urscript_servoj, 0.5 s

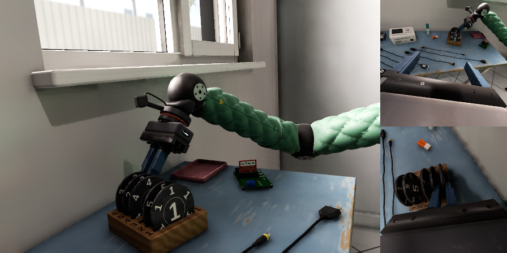R joints 38 62 -19 107 -105 76 1, 805 -477 84, 56 32 -77, 46 -89 -4, 12. L joints 50 28 -23 132 -113 80 6, 654 34 262, 47 -79 -40, -88 -47 -10, 110. Torso joints 483. Camera 863 120 292, -25 -95 -18, -96 27 -7
servoj([0.6554, 1.0791, -0.3372, 1.8654, -1.8334, 1.3234, 0.0095]) # right
rq_move(226) # right
servoj([0.8697, 0.4897, -0.4088, 2.3013, -1.9799, 1.3913, 0.1039]) # left
rq_move(0) # left
set_torso([0.483])

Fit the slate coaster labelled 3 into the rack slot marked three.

servoj([0.6544, 1.0725, -0.3415, 1.8667, -1.8524, 1.3192, 0.0096]) # right
rq_move(254) # right
servoj([0.8705, 0.4899, -0.4083, 2.3015, -1.9794, 1.3919, 0.1046]) # left
